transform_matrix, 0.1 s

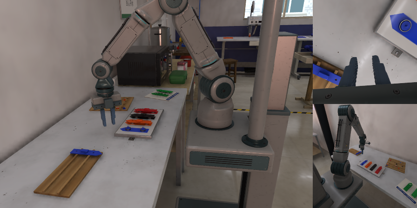R 490 130 92, 0 -1 -100, -81 -58 0, 26. Base. Camera 127 945 499, 18 -92 -36, -98 -18 -3
matrix: 0.582 -0.813 0.000 0.490 -0.813 -0.582 -0.007 0.130 0.006 0.004 -1.000 0.092; gripper: 0.026
base: 0.000 0.000 0.000

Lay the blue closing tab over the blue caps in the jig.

matrix: 0.825 -0.565 0.003 0.503 -0.565 -0.825 0.002 0.155 0.001 -0.003 -1.000 0.093
